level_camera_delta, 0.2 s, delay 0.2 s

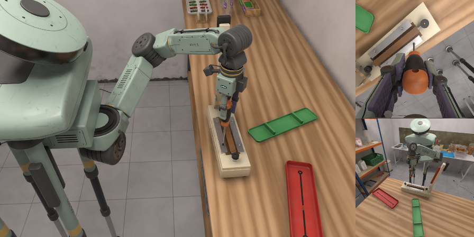R 146 652 742, 0 100 0, -55 0 -84, 31. Base. Camera 889, -1 68 73, 100 1 0

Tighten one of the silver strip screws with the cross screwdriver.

R501502502500607501491 B500500500
